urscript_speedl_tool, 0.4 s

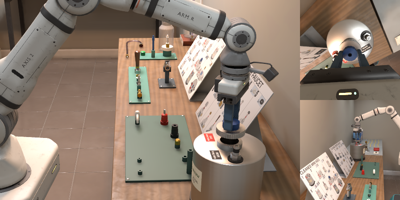R 207 498 996, 1 100 -1, -45 0 -89, 40. Camera 1556, 0 40 91, 100 -1 0

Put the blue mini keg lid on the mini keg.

speedl(in_tool([0.000, 0.001, 0.016, 0.00, 0.00, 0.00]), a=5)
rq_move(172)
